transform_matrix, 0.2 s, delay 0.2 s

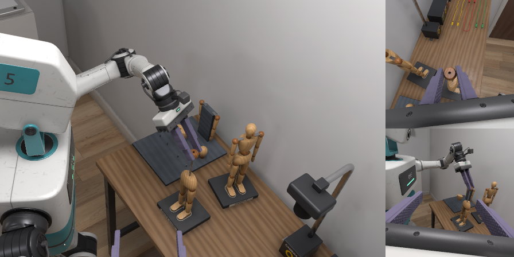R 335 -264 444, 6 98 -21, 100 -6 -3, 128. L 495 70 335, 45 -39 -80, -65 -76 0, 30. Base. Camera 270 -758 1346, 17 67 -73, 99 -13 11
right matrix: 0.041 0.998 0.056 0.335 0.206 -0.063 0.976 -0.264 0.978 -0.028 -0.208 0.444; gripper: 0.128
left matrix: 0.607 -0.654 0.452 0.495 -0.526 -0.757 -0.388 0.070 0.596 -0.002 -0.803 0.335; gripper: 0.030
base: 0.000 0.000 0.000

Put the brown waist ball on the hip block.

right matrix: 0.040 0.998 0.056 0.335 0.206 -0.063 0.976 -0.264 0.978 -0.028 -0.208 0.444
left matrix: 0.607 -0.653 0.453 0.495 -0.526 -0.757 -0.388 0.070 0.596 -0.002 -0.803 0.328; gripper: 0.025
